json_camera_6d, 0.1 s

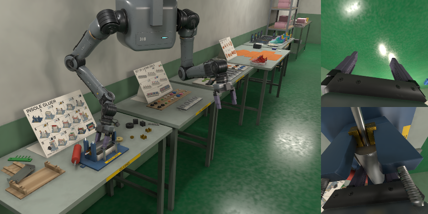R -343 218 1656, -24 97 1, 85 22 -48, 49. L 360 -14 1573, 21 97 11, 89 -24 38, 94. Base. Camera 908, 2 -92 -38
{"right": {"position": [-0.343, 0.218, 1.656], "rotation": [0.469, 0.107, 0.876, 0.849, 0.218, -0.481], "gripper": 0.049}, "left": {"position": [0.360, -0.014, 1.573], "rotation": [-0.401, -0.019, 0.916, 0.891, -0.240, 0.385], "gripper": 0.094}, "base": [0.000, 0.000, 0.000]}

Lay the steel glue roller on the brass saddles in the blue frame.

{"right": {"position": [-0.343, 0.218, 1.656], "rotation": [0.469, 0.108, 0.877, 0.849, 0.219, -0.481], "gripper": 0.060}, "left": {"position": [0.360, -0.014, 1.573], "rotation": [-0.401, -0.019, 0.916, 0.891, -0.241, 0.385], "gripper": 0.094}, "base": [0.000, 0.000, 0.000]}
